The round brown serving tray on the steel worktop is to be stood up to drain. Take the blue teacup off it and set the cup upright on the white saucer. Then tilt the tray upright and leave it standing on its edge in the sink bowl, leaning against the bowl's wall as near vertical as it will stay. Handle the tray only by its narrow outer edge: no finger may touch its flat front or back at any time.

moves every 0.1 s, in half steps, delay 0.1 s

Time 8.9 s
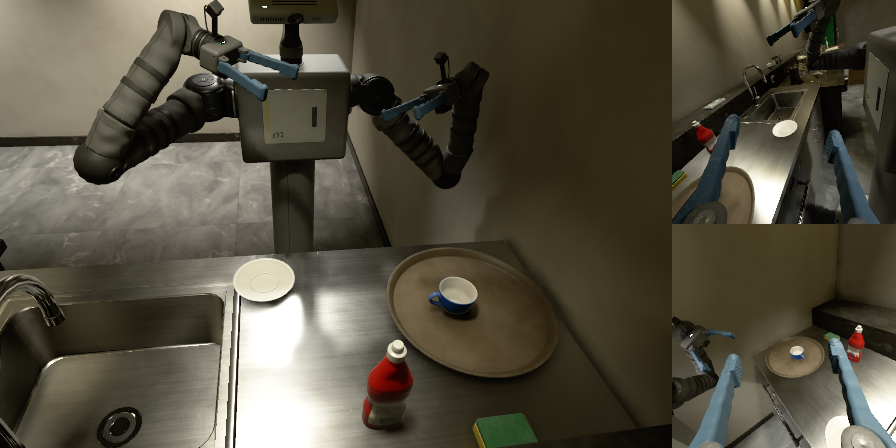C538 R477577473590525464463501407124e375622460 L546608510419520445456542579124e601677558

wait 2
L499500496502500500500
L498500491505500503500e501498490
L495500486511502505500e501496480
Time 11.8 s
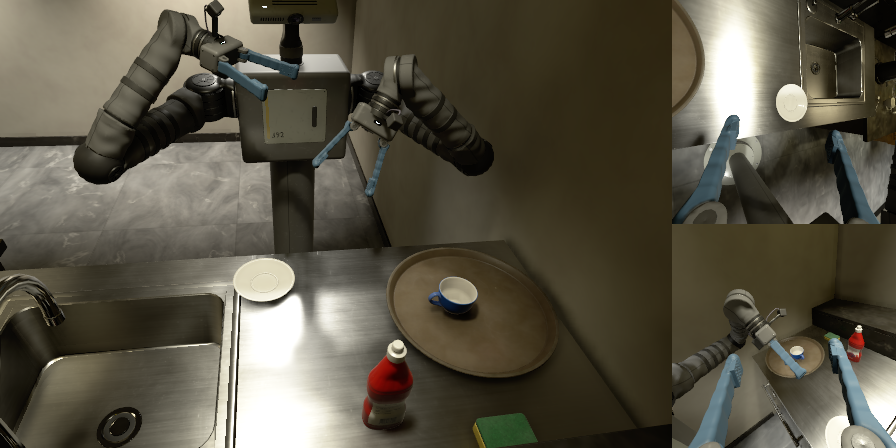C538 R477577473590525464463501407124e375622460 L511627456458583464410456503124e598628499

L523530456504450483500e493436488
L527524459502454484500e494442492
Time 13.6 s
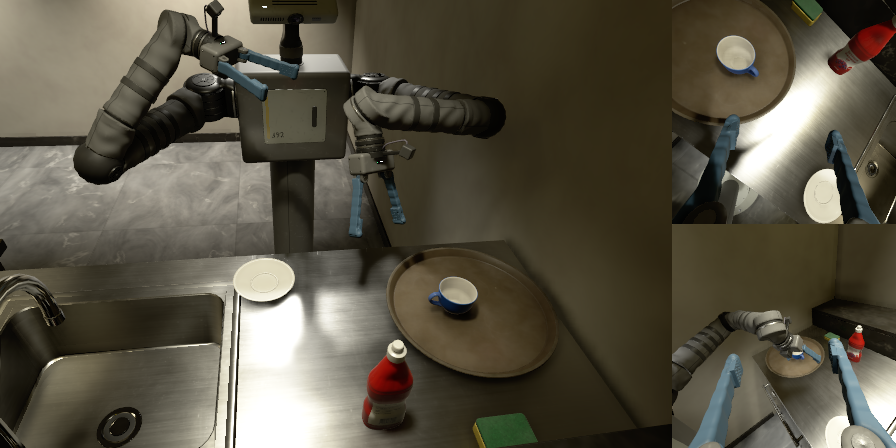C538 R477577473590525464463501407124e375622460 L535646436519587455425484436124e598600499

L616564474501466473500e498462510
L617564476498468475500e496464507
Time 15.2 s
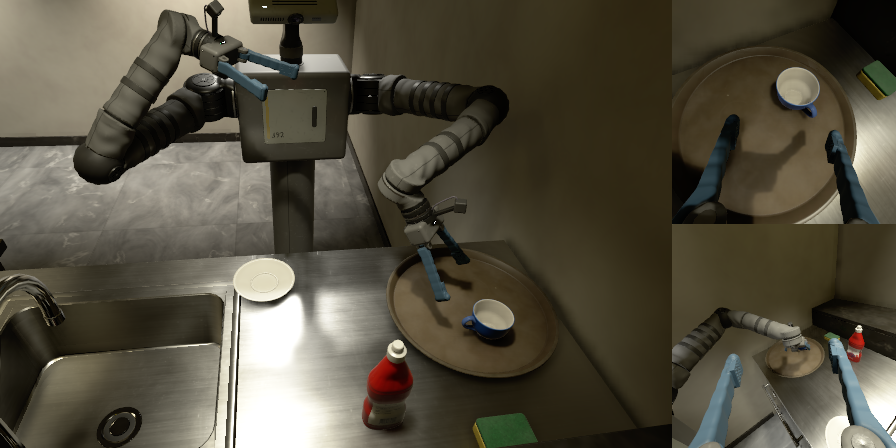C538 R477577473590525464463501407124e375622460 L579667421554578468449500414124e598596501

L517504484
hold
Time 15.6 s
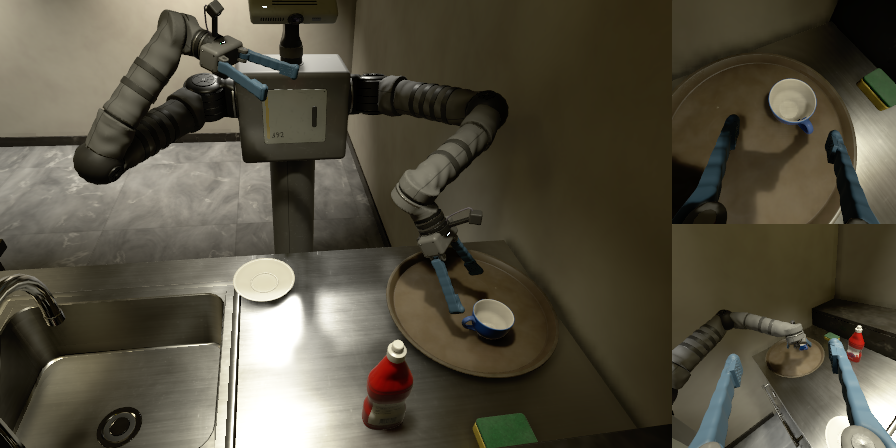C538 R477577473590525464463501407124e375622460 L584669416554578468449500414124e599599501

L471436515
L488452497
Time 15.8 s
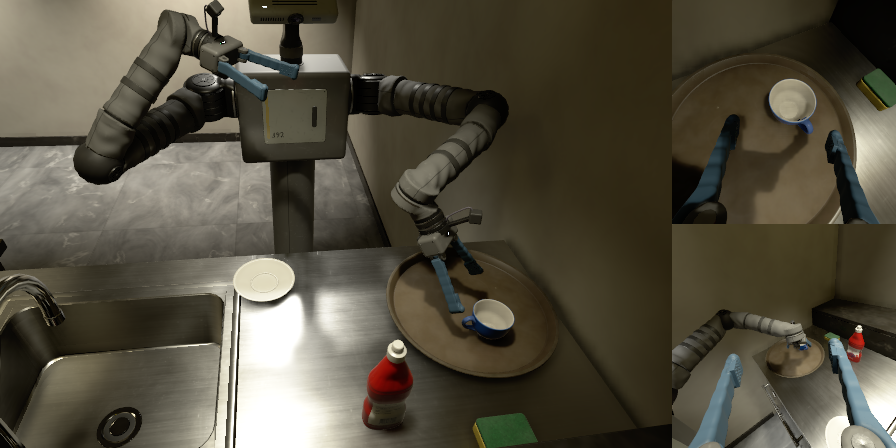C538 R477577473590525464463501407124e375622460 L583668417554578468449500414124e599598501

L525502473
L552546455
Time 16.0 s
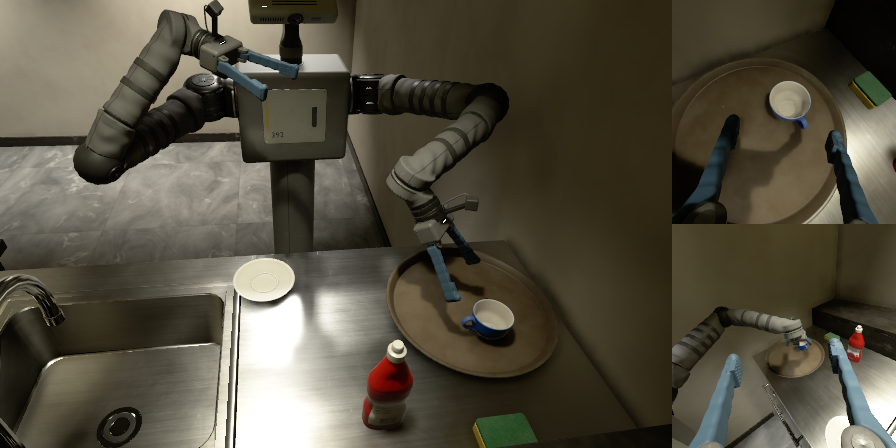C538 R477577473590525464463501407124e375622460 L580661418554578467448499414124e598594502

L557562455
L553566462
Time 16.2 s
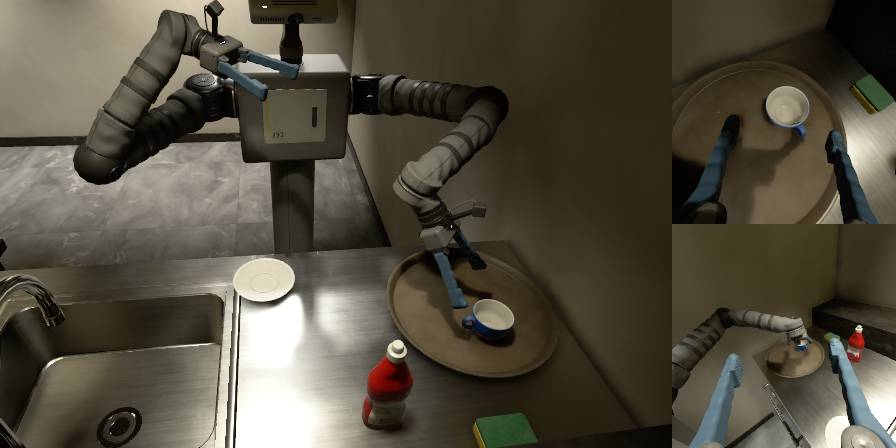C538 R477577473590525464463501407124e375622460 L585665414554578468449500414124e598597501

L550568467
L547568470
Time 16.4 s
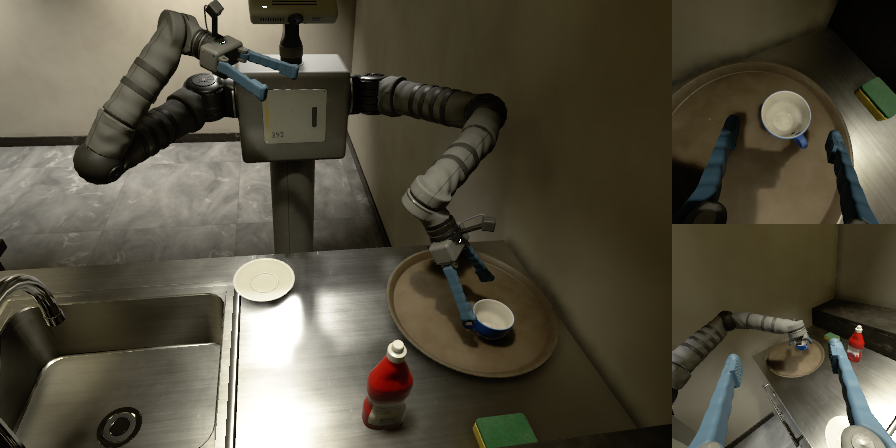C538 R477577473590525464463501407124e375622460 L590670410554578468449500414124e598601500

L544564474
L530544481
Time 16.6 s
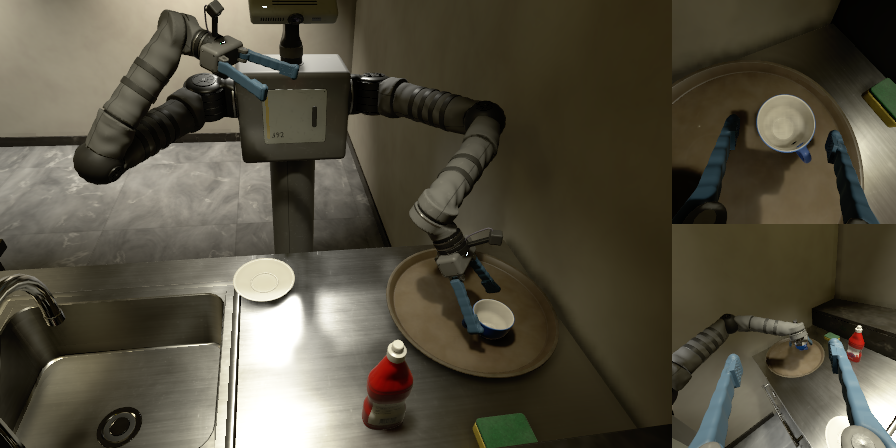C538 R477577473590525464463501407124e375622460 L594676407554578468449500414124e598605499

L515522491
hold
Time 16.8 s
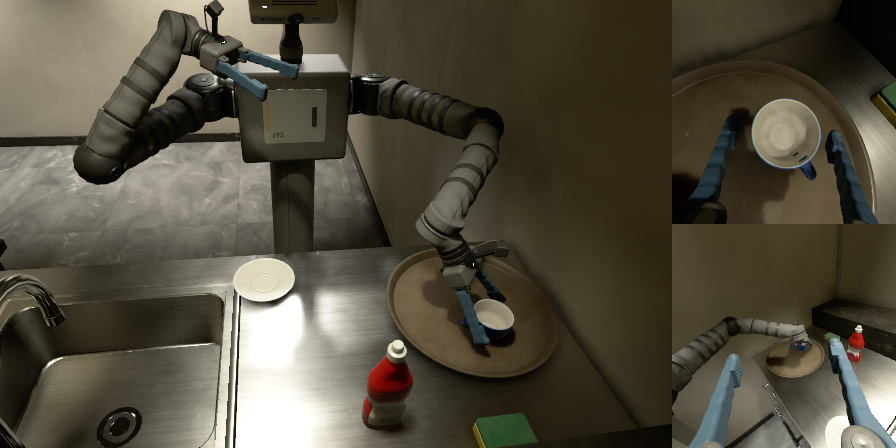C538 R477577473590525464463501407124e375622460 L597682405554578468449500414124e598609498

hold
hold
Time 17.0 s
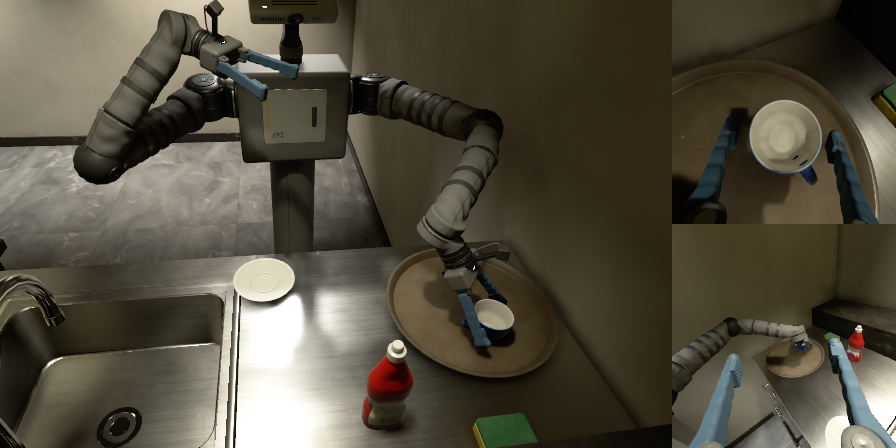C538 R477577473590525464463501407124e375622460 L598682405554578468449500414124e598609498

L500500500500500500460
L500500500500500500460
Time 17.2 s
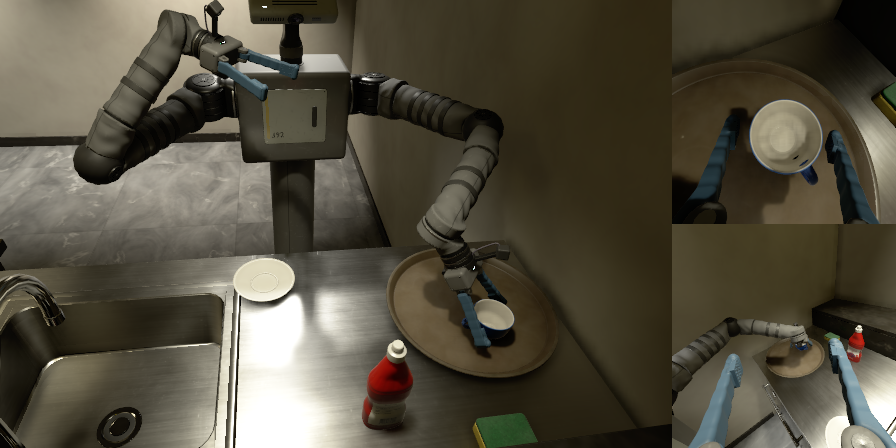C538 R477577473590525464463501407124e375622460 L598682405554578468449500414124e598609499

L500500500500500500460
L500500500500500500460
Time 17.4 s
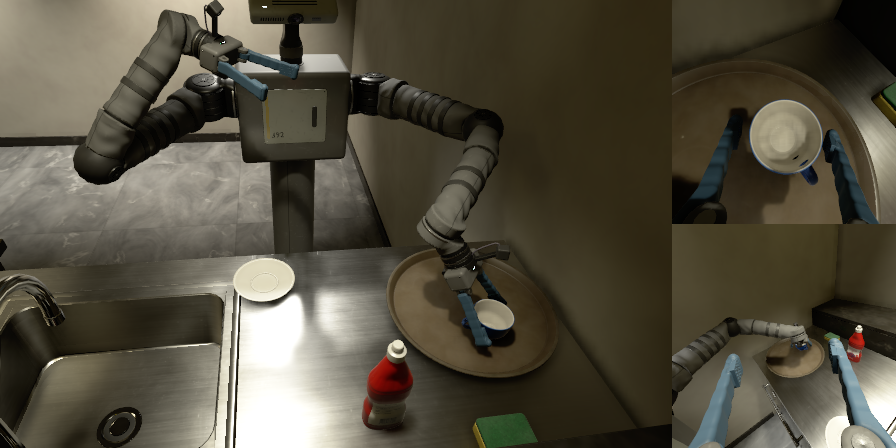C538 R477577473590525464463501407124e375622460 L598682405554578468449500414106e598609499

L500500500500500500480
hold
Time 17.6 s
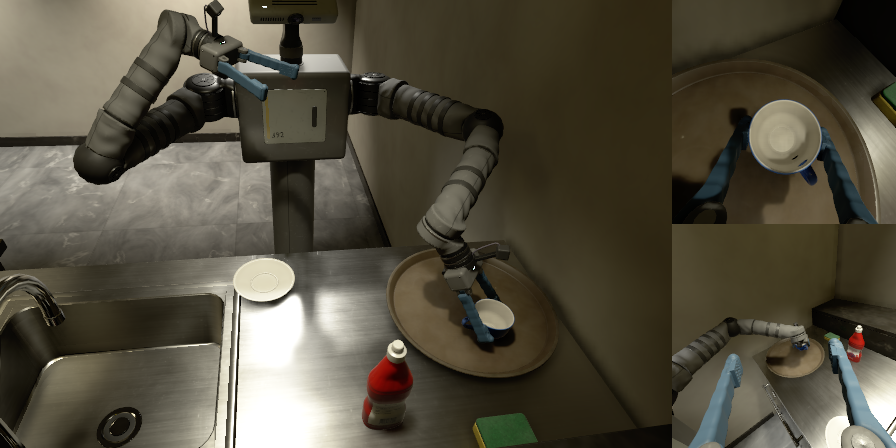C538 R477577473590525464463501407124e375622460 L598682405554578468449500414089e598609499

hold
hold
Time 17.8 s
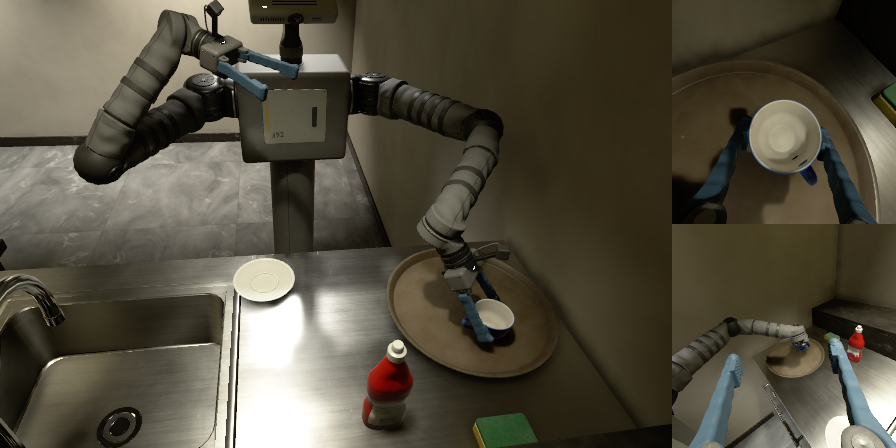C538 R477577473590525464463501407124e375622460 L598682405554578468449500414089e598609499

L494482500
L483450504
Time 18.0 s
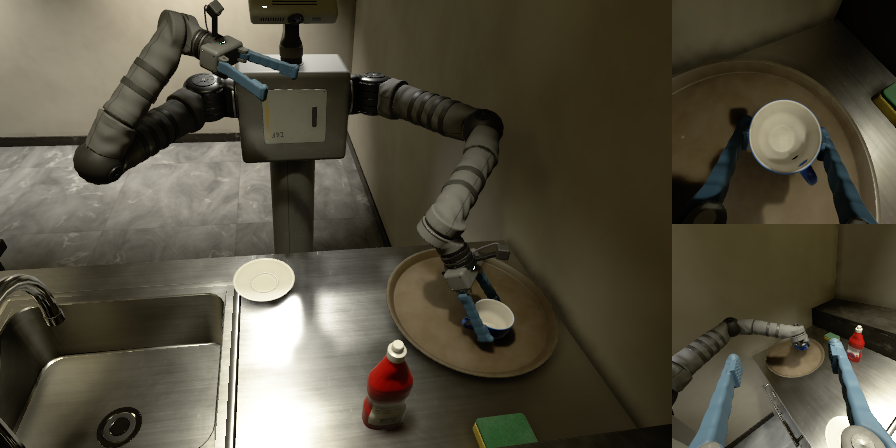C538 R477577473590525464463501407124e375622460 L598682405554578468449500414089e598609498

L465426508
L445422513500502500500
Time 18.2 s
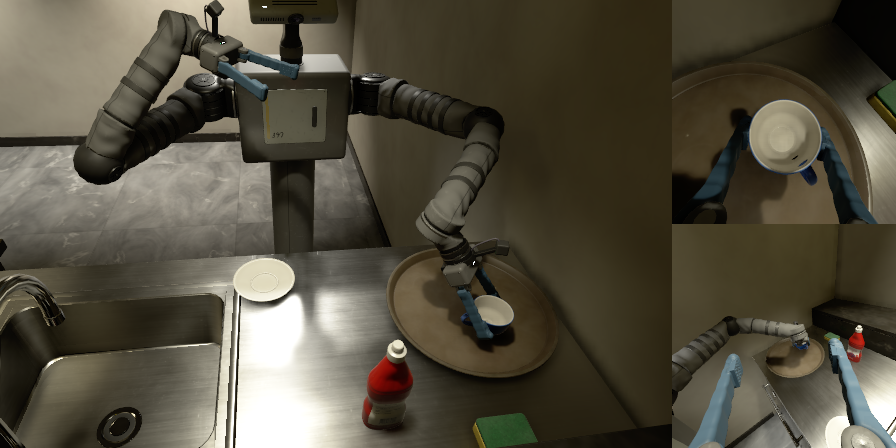C538 R477577473590525464463501407124e375622460 L596677405554578467448500414089e598608499

L428442517500508500500
L417464518502522500500
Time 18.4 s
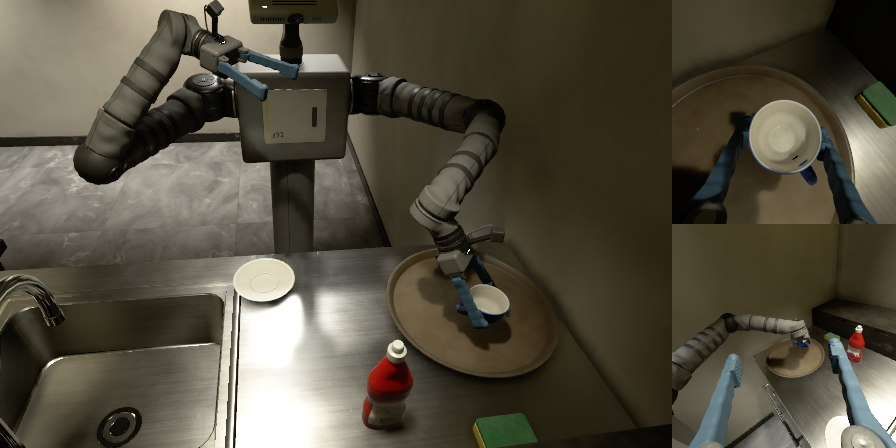C538 R477577473590525464463501407124e375622460 L591671407553578467448500415089e598603499

L408484520502532500500e500478506
L396496521500536500500
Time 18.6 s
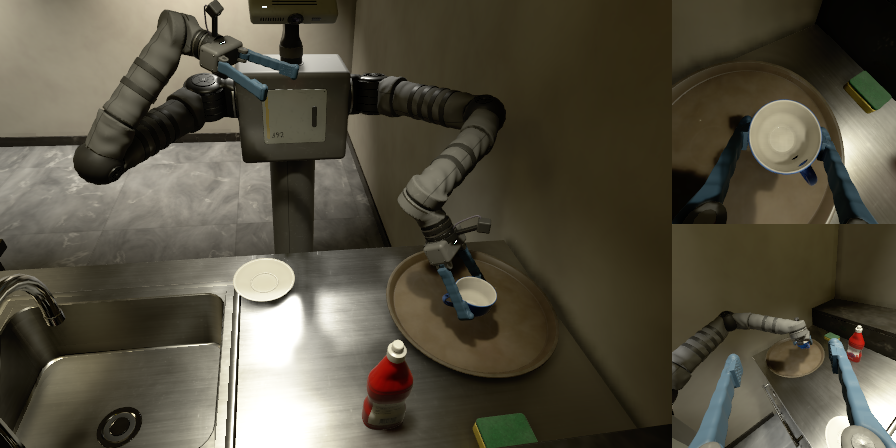C538 R477577473590525464463501407124e375622460 L583668408551578463442500419089e597601499

L385502525500536500500
L378504527500534500500
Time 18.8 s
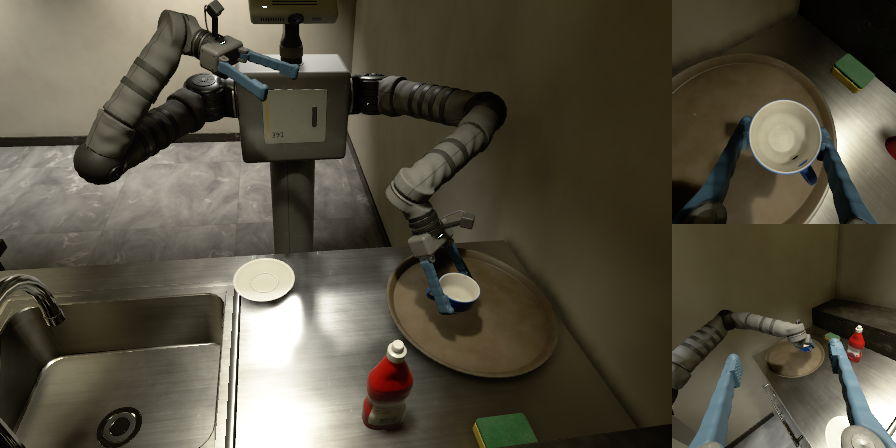C538 R477577473590525464463501407124e375622460 L577667410548578459435500424089e597599499

L378504527502534500500
L376504526501534502500
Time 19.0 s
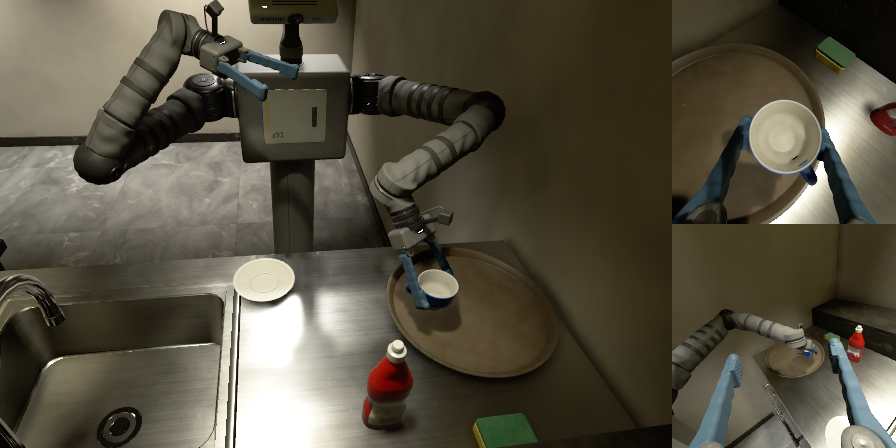C538 R477577473590525464463501407124e375622460 L563668413542577453425500433089e596598498

L376504526501534502500
L377504529500534500500
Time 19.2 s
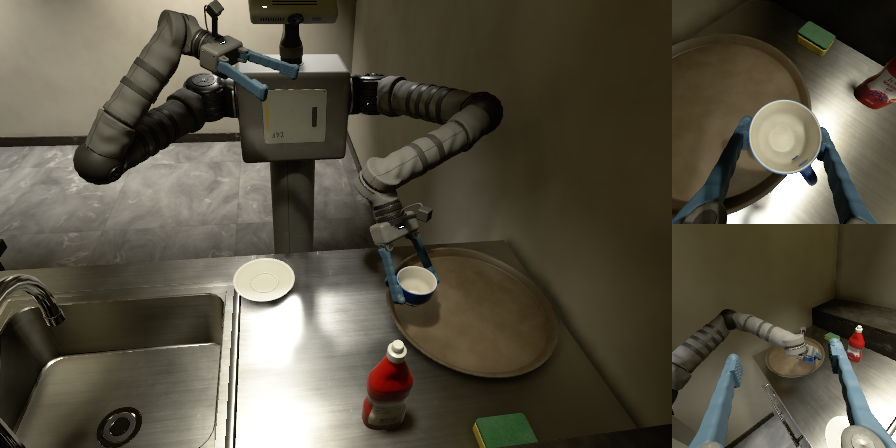C538 R477577473590525464463501407124e375622460 L552668415537578449419500442089e594598496

L377504529500534500500
L375504528500534500500e458494471
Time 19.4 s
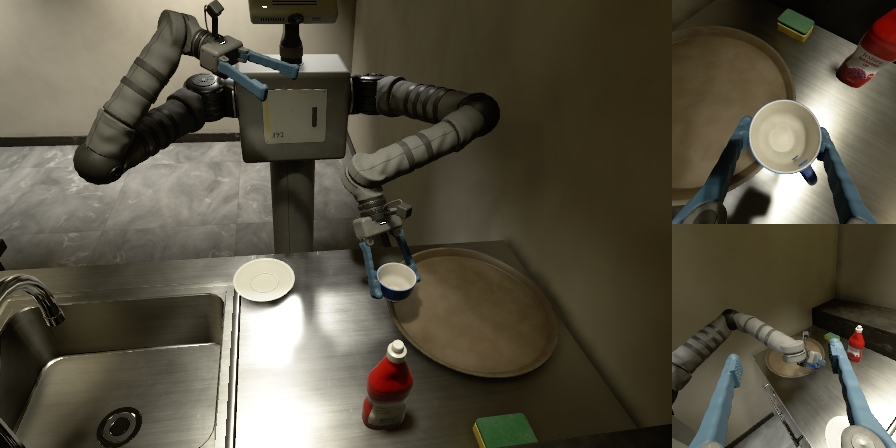C538 R477577473590525464463501407124e375622460 L544669417533578446414500448089e591598494

L378504527501534502500e454494470
L375502528502534500500
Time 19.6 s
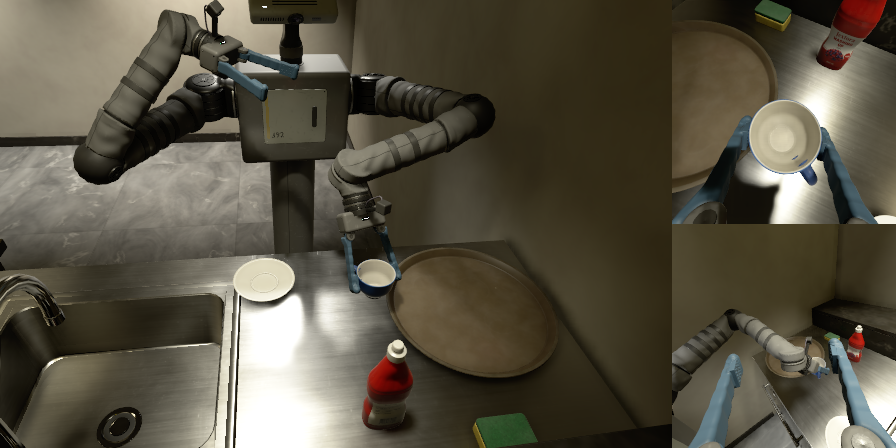C538 R477577473590525464463501407124e375622460 L530669420526578442408500460089e588598492

L377502529502534500500
L375502528500534500500
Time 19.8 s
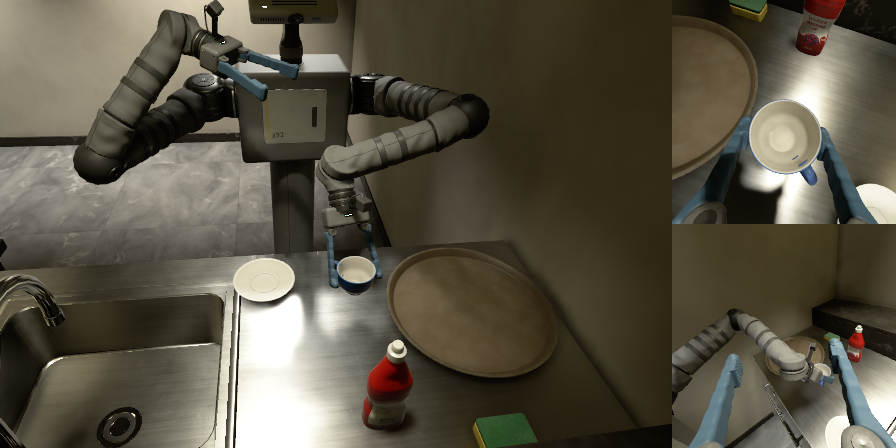C538 R477577473590525464463501407124e375622460 L521669422521578441406500467089e583597489

L375504528500534502500
L375504528500534502500
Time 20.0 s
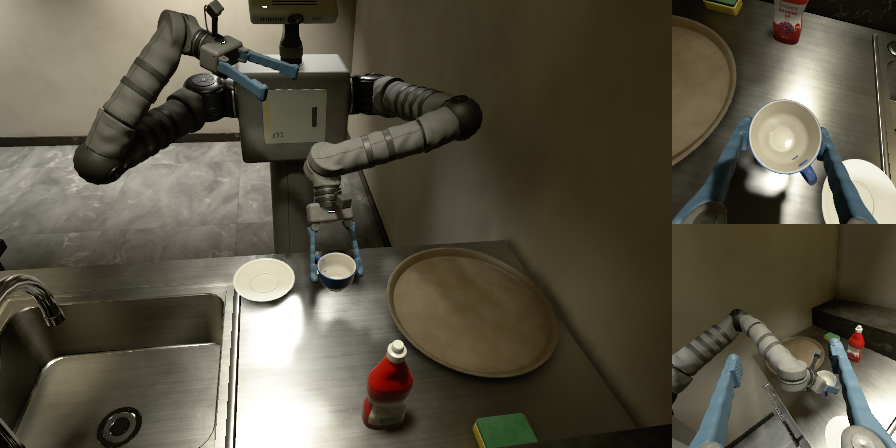C538 R477577473590525464463501407124e375622460 L508670425513578439402501480089e578597486

L377504529500534502500
L377502529500534500500
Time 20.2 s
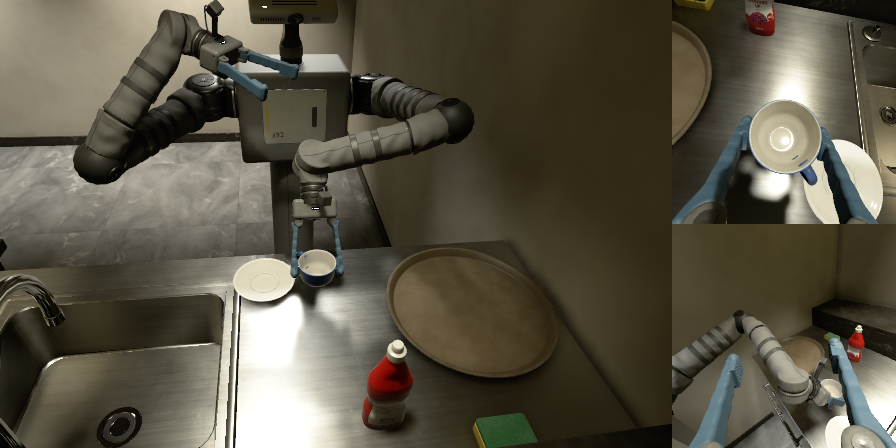C538 R477577473590525464463501407124e375622460 L496670427507578438401500490089e573598483

L399502524500528500500
L440502516
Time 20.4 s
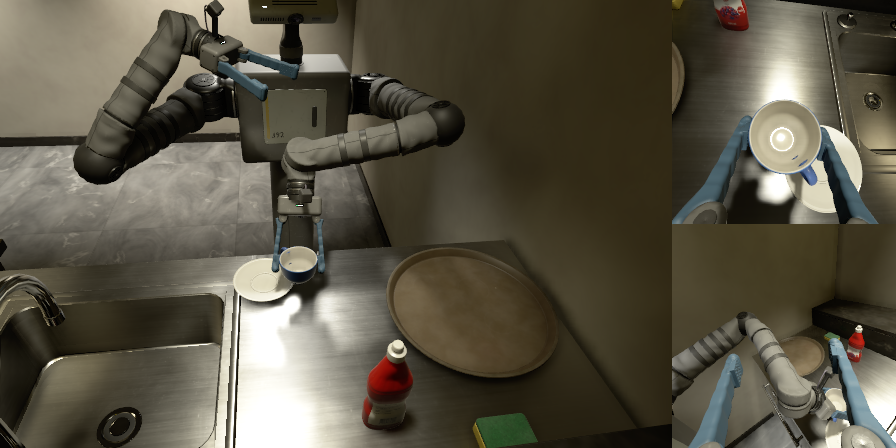C538 R477577473590525464463501407124e375622460 L485670430500578437400501500089e567598480

hold
hold
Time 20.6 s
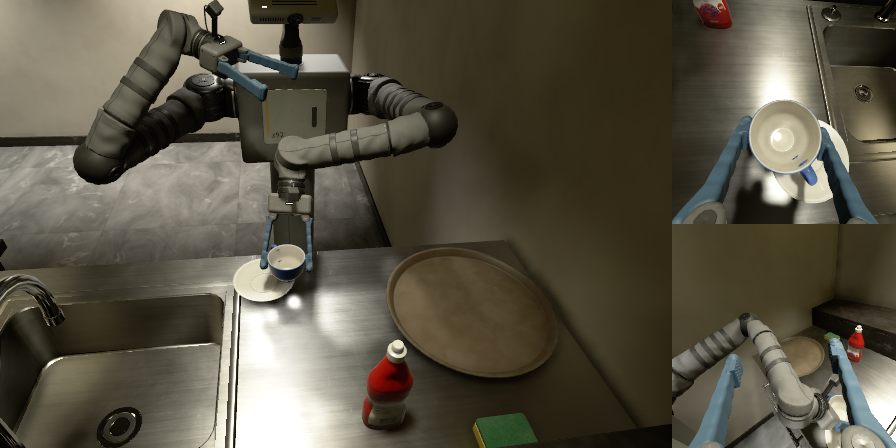C538 R477577473590525464463501407124e375622460 L481671431498578437400501504089e563599478

L500498500500502502500
hold
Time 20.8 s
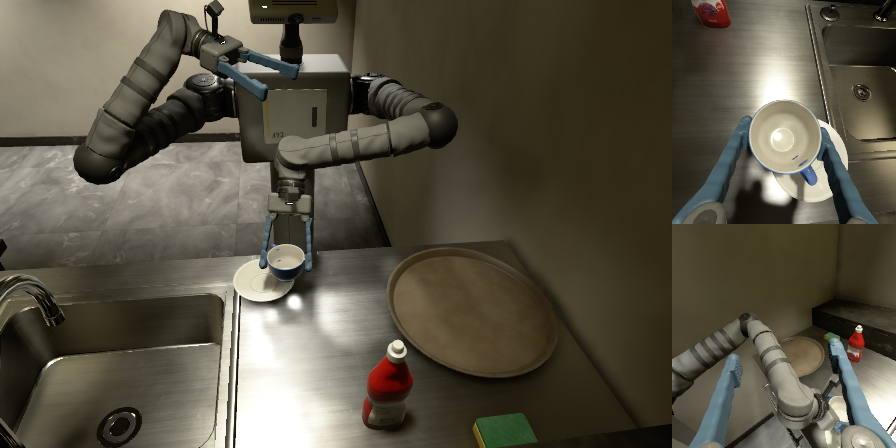C538 R477577473590525464463501407124e375622460 L481671431497578437400500505089e563599478

hold
hold
